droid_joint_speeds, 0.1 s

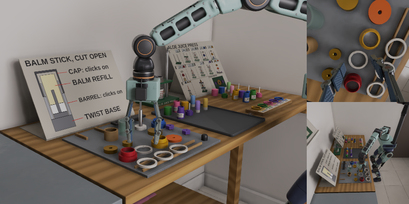R joints -54 71 -4 50 5 59 105, 438 530 54, 0 0 -100, -82 -57 0, 70. Torso joints 384. Base. Camera -266 1267 441, 65 -72 -26, -74 -67 1

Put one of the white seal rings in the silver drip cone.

[0.00, 0.08, 0.00, -0.05, 0.00, -0.03, 0.00, 0.49, 0.000, 0.000, 0.000, 0.00]
